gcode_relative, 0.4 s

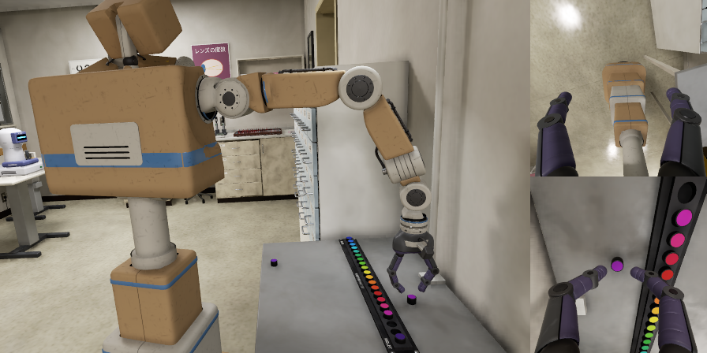R 35 -695 46, 1 0 -100, -26 97 0, 32, tips 0 -24 146, 0 24 147. L 407 48 330, 0 0 -100, 0 -100 0, 126, tips 0 75 146, 0 -74 147. Base. Camera -816 -608 523, 93 29 -22, 29 -96 -6

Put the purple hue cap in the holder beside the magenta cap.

T1 G91 G1 X0.9 Y-0.5 Z-10.2 A0.0 B0.0 C0.0 S32.0
